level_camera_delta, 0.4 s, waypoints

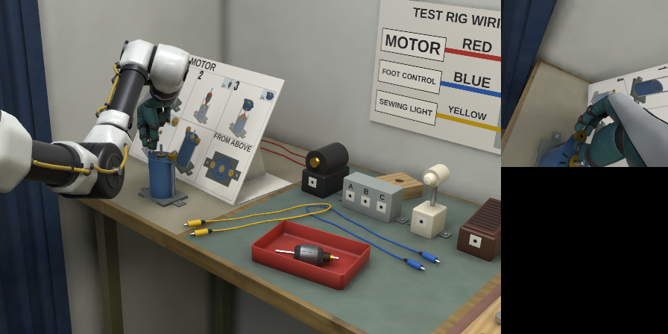R -215 491 1355, 0 100 0, -45 0 90, 11, tips 14 32 124, 24 58 126, 6 59 125, -10 43 56, -22 42 51. Base. Camera 1477, 1 38 93, 100 -2 0

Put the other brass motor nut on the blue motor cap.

R501506500500500500489t503517495i497489496m500494497r500500500l500500500 B500500500
